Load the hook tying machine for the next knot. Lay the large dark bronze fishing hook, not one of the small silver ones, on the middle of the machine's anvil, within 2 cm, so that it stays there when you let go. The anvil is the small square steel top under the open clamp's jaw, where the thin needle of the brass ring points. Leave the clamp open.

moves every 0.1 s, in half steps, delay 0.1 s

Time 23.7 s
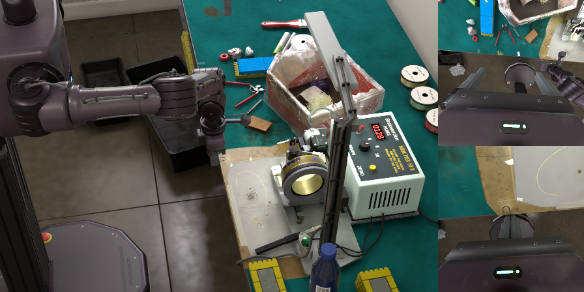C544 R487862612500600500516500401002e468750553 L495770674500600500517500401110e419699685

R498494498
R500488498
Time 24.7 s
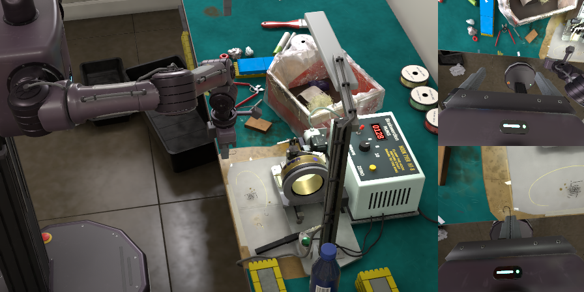C544 R497854611500600500516500401001e467746553 L495770674500600500517500401110e419699685

hold
R498498500
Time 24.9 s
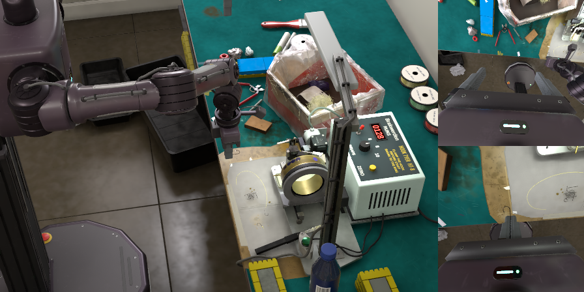C544 R497854611500600500516500401001e467746553 L495770674500600500517500401110e419699685

hold
R500494498
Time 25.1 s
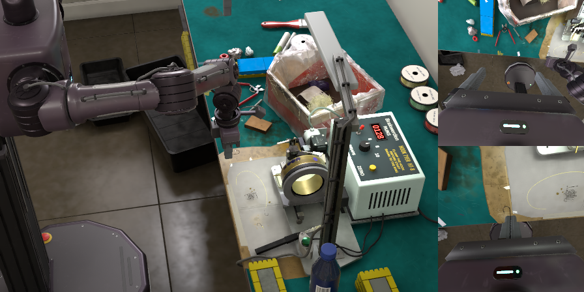C544 R497854611500600500516500401001e467746553 L495770674500600500517500401110e419699685

R508474488
R522452478
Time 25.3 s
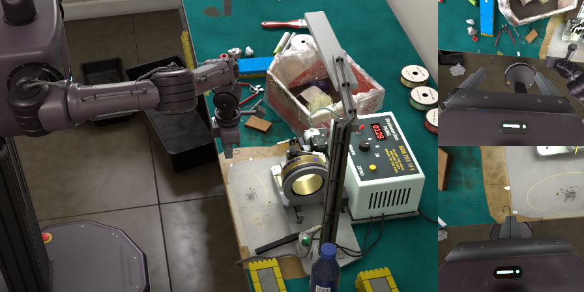C544 R497853610500600500516500401001e467745552 L495770674500600500517500401110e419699685

R536436467498500500500
R545432461498498500500
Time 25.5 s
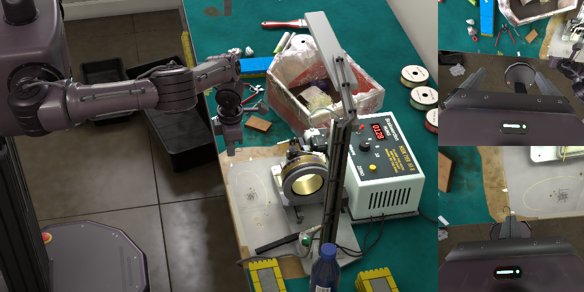C544 R501847608500600500516500401001e467741550 L495770674500600500517500401110e419699685

R555436457
R563444455
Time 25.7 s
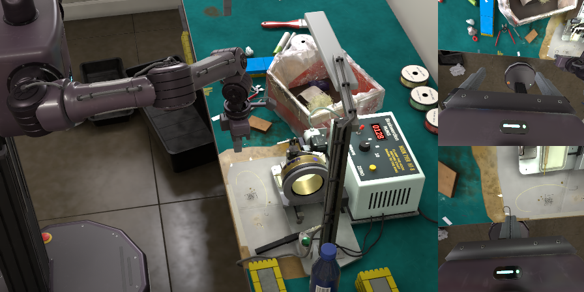C544 R506840603500600500517500401001e466737548 L495770674500600500517500401110e419699685

R567456457e496484516
R567468463
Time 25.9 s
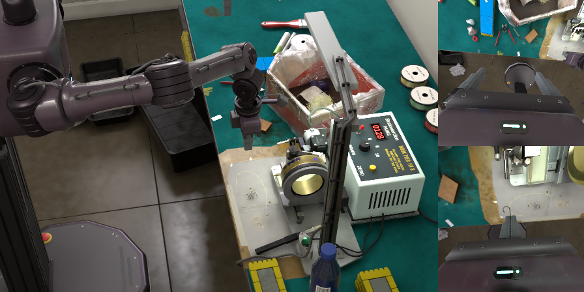C544 R514834598500600500517500401001e465735548 L495770674500600500517500401110e419699685

R564480475500498498500e502516534
R558492481e507536542
